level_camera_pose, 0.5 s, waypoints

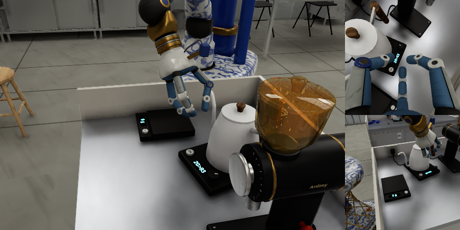R 60 359 594, 38 80 -46, -89 20 -41, 26, tips 0 -27 145, 16 9 143, -16 9 143. Camera 546, 1 53 85, 100 -3 0
R515590399538580454411520459026t500500500i500500500m500500500

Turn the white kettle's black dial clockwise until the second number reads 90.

R521602384532591475409522465042t500498502i510505504m490505504
